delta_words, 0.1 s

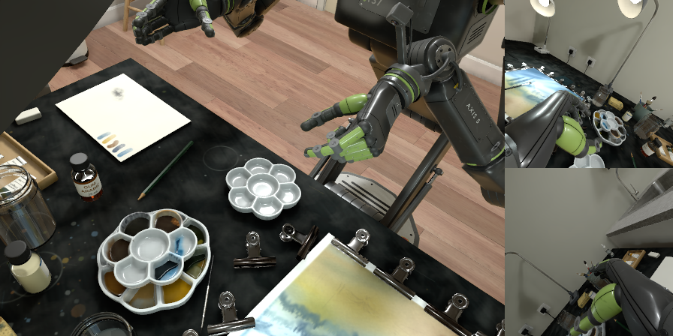R -118 336 642, -3 6 -100, -100 -5 2, 96, tips 15 -12 123, 21 106 124, 4 106 125, -13 107 122, -28 104 102. L 102 404 452, -88 47 -2, 1 6 100, 29, tips 15 -15 124, 16 -76 125, 6 -44 75, -10 -40 66, -21 -40 59. Camera 597, 3 72 69, 100 -4 0

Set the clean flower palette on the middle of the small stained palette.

R right 0 tipaway 0 L left 18 down 26 away 26 tipnear 2 cw 5 tipright 8 close 6t499500500i500501500m500500499r500499500l500500501
